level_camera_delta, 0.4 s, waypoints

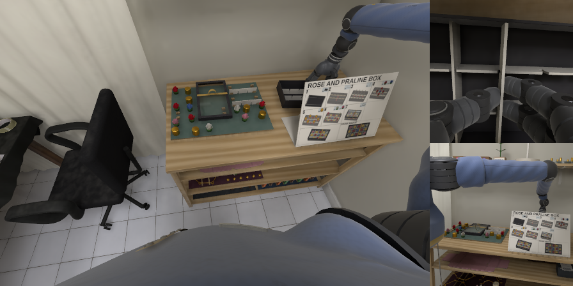R 553 658 789, -10 100 0, -100 -10 1, 0, tips 0 -10 175, 15 8 177, -15 9 177. Base. Head -6 57. Camera 717, 0 84 55, 100 1 0

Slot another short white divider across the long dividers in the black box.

R500519500500500500500t500526486i500479490m500482491 B500500500 E501500
